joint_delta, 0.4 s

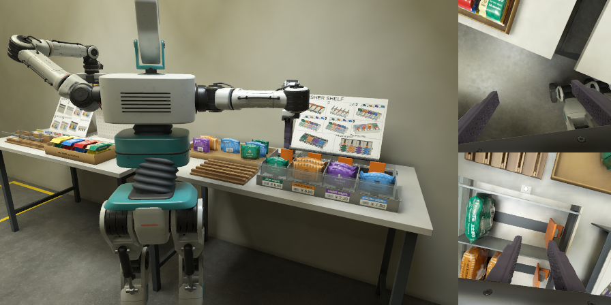R joints 84 121 -81 112 -86 93 -73, 202 -583 158, -1 -1 -100, 91 -42 0, 46. L joints -23 126 35 107 123 -87 34, 396 332 290, 0 0 -100, 0 -100 0, 128. Torso joints 359. Base. Camera -1118 -205 531, 95 -8 -30, -7 -100 2

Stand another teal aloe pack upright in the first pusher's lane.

R494325512491489503627500 L499499499501498502501500 T503
